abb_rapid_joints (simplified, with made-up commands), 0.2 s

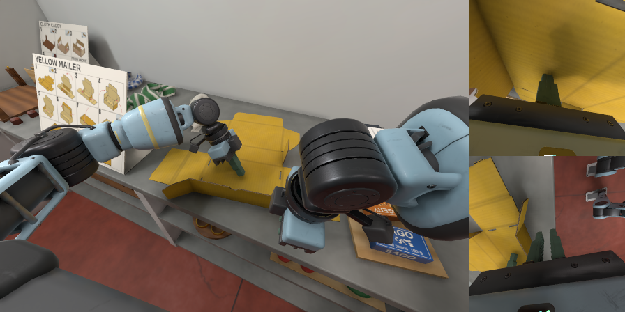R joints 130 23 -90 124 89 -87 12, 390 -31 882, 14 7 -99, -99 0 -14, 14. L joints 106 34 -77 82 104 -74 -45, 567 102 798, -13 -53 -84, 99 0 -15, 0. Torso joints 316. Base. Camera 219 22 1219, 68 19 -70, 27 -96 0
T_ROB_R: MoveAbsJ [130.3,22.6,-89.6,124.2,88.9,-86.6,11.5], v10, fine, tool0;
T_ROB_R: g_MoveTo 13.7;
T_ROB_L: MoveAbsJ [106.4,33.9,-77.0,81.8,104.3,-74.3,-44.7], v10, fine, tool0;
T_ROB_L: g_MoveTo 0.0;
Set_torso [316.0];
Set_base [0.0,0.0,0.0];

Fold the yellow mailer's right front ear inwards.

T_ROB_R: MoveAbsJ [128.3,23.8,-91.1,122.3,86.1,-85.4,7.2], v150, fine, tool0;
T_ROB_L: MoveAbsJ [105.9,33.6,-77.3,81.3,103.9,-73.9,-45.0], v20, fine, tool0;
T_ROB_L: g_MoveTo 0.4;
